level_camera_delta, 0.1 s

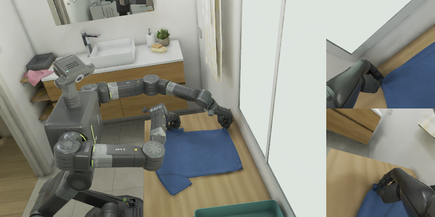R -88 945 1206, 0 100 1, 49 0 87, 0, tips 16 44 122, 20 58 125, 4 56 124, -13 53 122, -27 55 109. L 209 934 1152, 0 100 0, -100 0 -4, 0, tips 9 -49 121, 18 -55 126, 2 -57 127, -12 -47 122, -28 -50 109. Base. Camera 961, -8 55 83, 99 14 0

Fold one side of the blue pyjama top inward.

R500491496499499500500t503523488i500484494m500493497r500499500l500500500 L501496500500499500500t510478488i502520491m503512495r500500500l500500500 B500500500
